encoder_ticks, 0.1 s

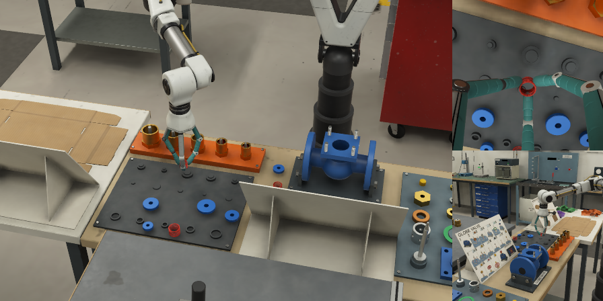R joints 83 69 -99 109 81 -76 -33, 523 -403 76, 1 -1 -100, 27 96 0, 18, tips 0 -15 198, 13 8 199, -13 8 199. Torso joints 388. Base. Camera 2001 115 1445, -74 -19 -65, -24 97 -2
2996,2828,924,3284,2970,1188,1672,18,0,-15,198,13,8,199,-13,8,199,388,0,0,2048

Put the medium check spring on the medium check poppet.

2998,2917,930,3411,2959,1166,1708,3,0,0,193,-7,-4,191,7,-5,190,388,0,0,2048
